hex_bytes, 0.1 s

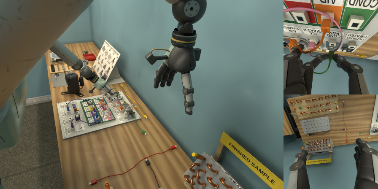R 109 286 468, 0 100 0, -38 0 93, 126, tips 0 -75 145, 23 74 147, 0 74 147, -23 74 147. L -192 716 1164, 61 76 22, -41 7 91, 8, tips 0 14 143, 23 -77 145, 0 -12 146, -23 -87 142. Base. Camera 807, 3 53 85, 100 -5 0

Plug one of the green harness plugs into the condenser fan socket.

80080080080080080000080080080080080080080080080080080080080580880A800800800FFF80084184080081480F8007B486780080B80C800800800
